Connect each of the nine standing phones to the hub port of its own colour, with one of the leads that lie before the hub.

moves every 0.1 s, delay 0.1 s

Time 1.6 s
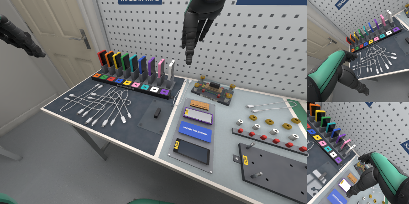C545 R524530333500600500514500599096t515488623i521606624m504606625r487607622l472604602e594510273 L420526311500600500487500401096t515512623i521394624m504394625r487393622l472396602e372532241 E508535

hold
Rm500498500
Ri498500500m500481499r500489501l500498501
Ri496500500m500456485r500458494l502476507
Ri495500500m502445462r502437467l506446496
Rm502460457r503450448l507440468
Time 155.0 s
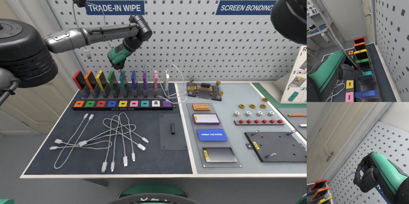C549 R444511361459583538440444557000t518538607i519551608m506545563r490543556l478542551e554501294 L459574375490595529597503523000t515460625i517447626m506455564r490457557l478458552e436524301 E500543

L500506502t500480493i501520492
L500507501
L500509501
L500511501t502480492
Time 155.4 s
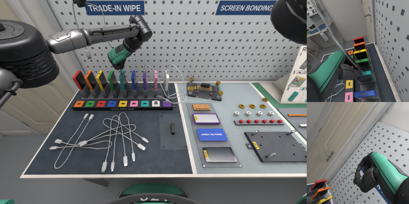C549 R444511361459583538440444557000t518538607i519551608m506545563r490543556l478542551e554501294 L459575376490595530597503524000t515460626i516448626m506455563r490457556l478458551e437524301 E500543

L500513501
L500515501
L499516502
L498515502
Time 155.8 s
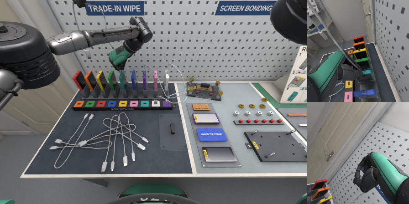C549 R444511361459583538440444557000t518538607i519551608m506545563r490543556l478542551e554501295 L460576376490595530597503524000t515461625i517449625m506455563r490457556l478458551e437525302 E500543

L499513501499500499500t501481494i503515494
Lt501487496i502510496m500500501
Lt500488496i501508497m500500503r500501502l501501502
L499511502m500501504r500501503
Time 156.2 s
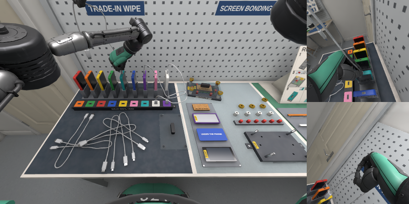C549 R444511361459583539440444556000t518538607i519551608m506545563r490543556l478542551e554501295 L460576376490595531597502524000t515461626i517450625m506455563r490457556l478458551e437525302 E500543

L500506501
L500501500m500500502l500500502
L500500500t501493498i501503499m500500503r500500502
Lt500503499i499494500m500500505r500502503l500501504
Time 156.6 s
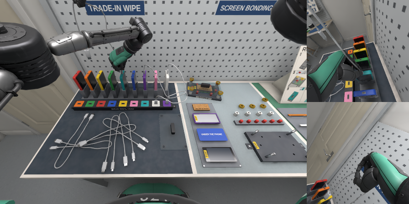C549 R444511361459583538440444557000t518538607i519551608m506545563r490543556l478542551e554501294 L460576375490595530597502524000t515461625i517449625m506456567r490458559l479459554e437525301 E500543

Lt500509499i498488500m500500506r500501503
Lt500510499i498487500m500500505l500500503
Li498488500m500500502r500500502l500500502
Li499491500m500500501r500500502
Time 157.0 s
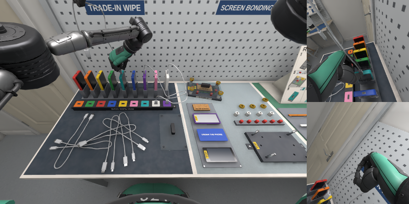C549 R444511361459583538440444557000t518538607i519551608m506545563r490543556l478542551e554501294 L460576375491595529597502524004t515468624i516440625m506456573r490459563l478460557e437525301 E500543

Lt500501500i500497500r500500502
Lt500503500i500498500r500500502
L500499497500503500500i500500501l501501501
L500499493499505500500t500504500i500498500
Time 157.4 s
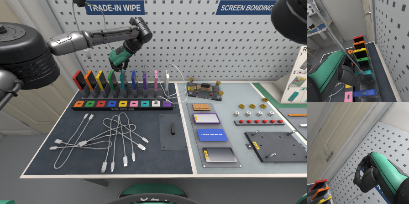C549 R444511361459583538440444557000t518538607i519551608m506545563r490543556l478542551e554501294 L460576375491595529597502524012t515471624i515433625m507456574r490459565l478460559e437525301 E500543

L499499489499508499500
L499499485499511499500
L499498480499514499500t500504500i500497500
L499497476498517499500t500503500e466491489
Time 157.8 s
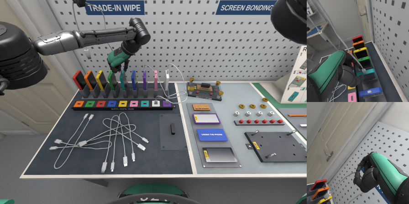C549 R444511361459583538440444557000t518538607i519551608m506545563r490543556l478542551e554501294 L460576371494595529599502513016t515475624i515431625m507456574r490459566l479461560e429524300 E500543

L498494472499518498500t500505500i500495500e463490486
L496492470500518498500t501503500i500497500e462490483
L494489467502518497500t501504500i500497500e458491478
L493485465503519497500t500502500i500498500
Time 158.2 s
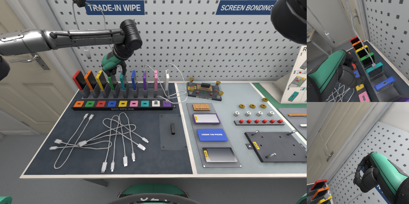C549 R444511361459583538440444557000t518538607i519551608m506545563r490543556l478542551e554501294 L459574361504596529599500489023t515480624i515427625m507456574r490459566l479461560e414520294 E500543

L491482463503519497500
L490480463504518497500
L487480466504518496500
L484480470504518496500
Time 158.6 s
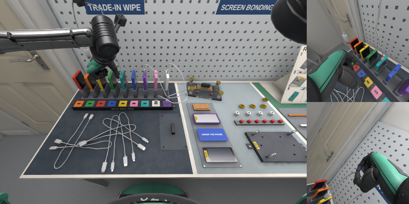C549 R444511361459583538440444557000t518538607i519551608m506545563r490543556l478542551e554500294 L456566347515593532593497463026t515481624i515425625m507456574r490459566l479461560e397518282 E500543

L480480476505518496500
L476480481505518497500
L471479487505518497500
L467478492505518496500
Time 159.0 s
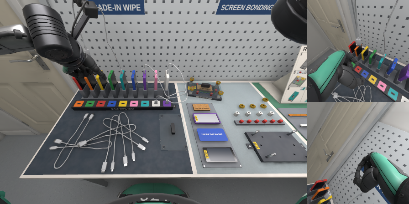C549 R444511361459583538440444557000t518538607i519551608m506545563r490543556l478542551e554501294 L448558337529590533580496441026t515481624i515425625m507456574r490459566l479461560e381521263 E500543

L464478495505517496500
L463479497505517496500
L465480498504516497500
L469482499504515497500
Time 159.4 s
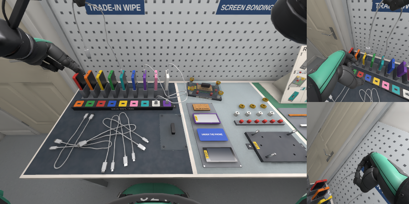C549 R444511361459583538440444557000t518538607i519551608m506545563r490543556l478542551e555501294 L435549334541586530563497423026t515481624i515425625m507456574r490459566l479461560e372528240 E500543

L475485499504512498500
L479488499503510498500
L485491499502507499500
L489494499502505499500
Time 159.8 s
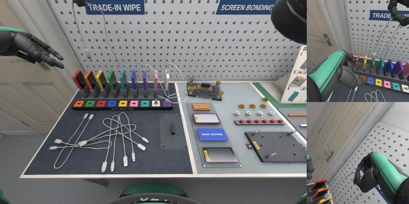C549 R444511361459583538440444557000t518538607i519551608m506545563r490543556l478542551e555501294 L424543333549583527548499412026t515481624i515425625m507456574r490459566l479461560e371533229 E500543

L495497500
L498499500
hold
hold
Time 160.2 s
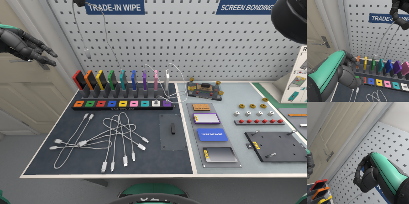C549 R444511361459583538440444557000t518538607i519551608m506545563r490543556l478542551e554500294 L421541333551582526544500410026t515481624i515425625m507456574r490459566l479461560e371533227 E500543

hold
L504500506499501500500
L509501513499502501500
L514501522499502501500
L517501528499502501500
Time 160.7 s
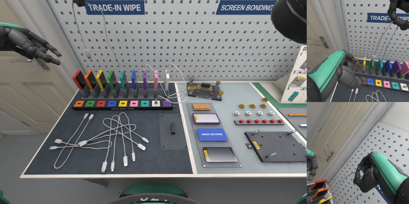C549 R444511361459583538440444557000t518538607i519551608m506545563r490543556l478542551e555500294 L423542337551583524543500410026t515481624i515425625m507456574r490459566l479461560e371532230 E500543

L518501530499503502500
L517501529499503502500e507487533
L516501525e508487528
L515500520500501501500t500497500i500502500
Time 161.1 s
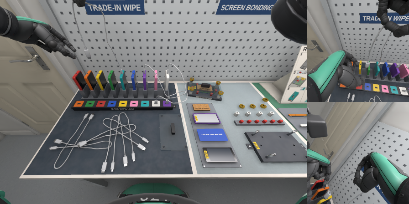C549 R444511361459583538440444557000t518538607i519551608m506545563r490543556l478542551e554501294 L430542348550584520539499408026t515481624i515425625m507456574r490459566l479461560e372528243 E500543

L514500515t500495500i500505500
L512499511500500500500
L509500508t500496500i500505500
L506500505t500498500i500502500
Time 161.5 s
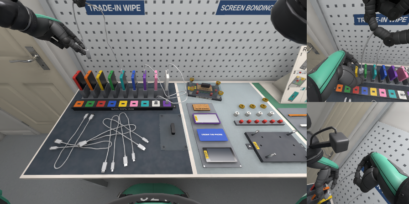C549 R444511361459583538440444557000t518538607i519551608m506545563r490543556l478542551e554501294 L436543354550584520538499408019t515477624i515429625m507456574r490459566l479461560e375524251 E500543

Lt500494499i500507499m500500498r500500498l500499498
Lt500501500i500501500m499500500r500501500l500499500
Lt500497499i500504499m500500499l500500499
Lt500501501i500498501m500500501l500501501
Lt500500501i500501501
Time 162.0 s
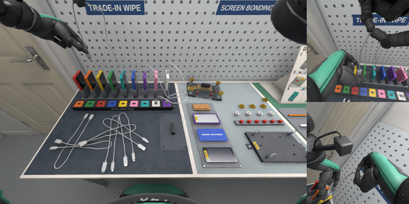C549 R444511361459583538440444557000t518538607i519551608m506545563r490543556l478542551e554501294 L437543355550584520539499408013t515474624i516434625m506456573r490460566l479461559e376523253 E500543

Lt500497501i500503501
Lt500495500i500506500
Lt500494500i500507500
Lt500495500i501507500
Lt500495500i501507500
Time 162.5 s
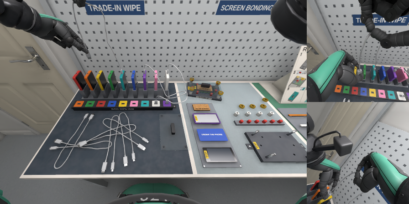C549 R444511361459583538440444557000t518538607i519551608m506545563r490543556l478542551e554501294 L437543355550584520539499408007t515470625i516438626m506456574r490460566l479461560e376523253 E500543

Lt500495500i501507500
Lt500495500i501507499
Lt499495500i500505499
Lt500498499
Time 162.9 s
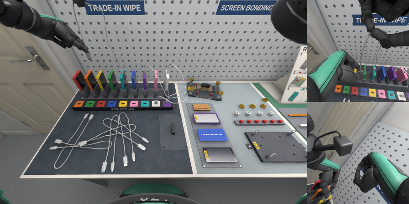C549 R444511361459583538440444557000t518538607i519551608m506545563r490543556l478542551e554501294 L437543355550584520539499408000t515464625i517446626m506456574r490460566l479461560e376523253 E500543

Lt500494498i501508498m500500499r500499499l500499499
Lt500493498i501509497m500500497r500500497l501500498
Ll501500497
Li501506498m500500497r500500497l500500497
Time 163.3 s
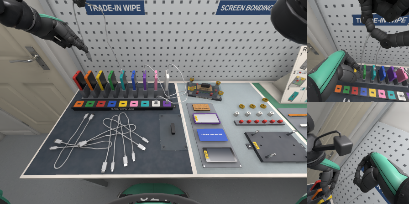C549 R444511361459583538440444557000t518538607i519551608m506545563r490543556l478542551e554501294 L437543355550584520539499408000t515462624i517449625m506456573r490460565l479461559e376523253 E500543

Lm500500497r500500497
Li501507498m500500497l500499498
Lm500500497r499499498
Ll500499498
